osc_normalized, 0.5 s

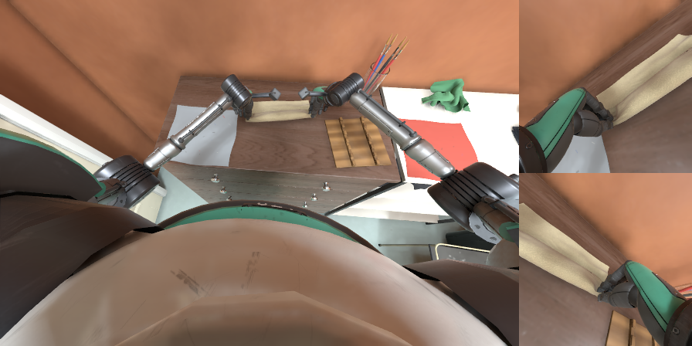R 563 -121 194, -2 0 -100, 98 17 -2, 0, tips 15 39 126, 23 52 126, 4 51 127, -13 47 122, -28 49 109. L 518 123 193, -3 0 -100, -99 -17 3, 0, tips 15 -39 126, 22 -51 126, 4 -48 126, -13 -47 121, -28 -49 109. Base. Head 9 66. Camera 72 9 720, 38 6 -92, 15 -99 0

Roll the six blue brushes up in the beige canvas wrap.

[0.069, 0.017, 0.063, -0.006, 0.036, -0.001, 1.00, 0.000, 0.000, 0.000, 0.000, 0.000, 0.000, 0.000, 0.000, 0.000, 0.000, 0.000, 0.000, 0.000, 0.000, 0.000, 0.065, 0.014, 0.066, -0.007, 0.042, 0.000, 1.00, 0.000, 0.000, 0.000, 0.000, 0.000, 0.000, 0.000, 0.000, 0.000, 0.000, 0.000, 0.000, 0.000, 0.000, 0.000, 0.000, 0.000, 0.000, 0.000, 0.000]
